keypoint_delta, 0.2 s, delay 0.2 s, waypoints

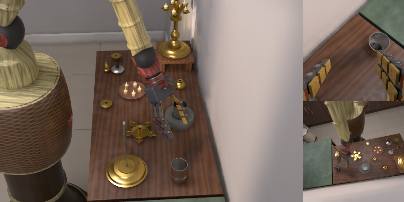R 93 1038 1038, 41 84 -35, -66 0 -75, 87. Camera 1980, 0 66 75, 100 -1 0

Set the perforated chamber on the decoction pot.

R503519419500499483484499498
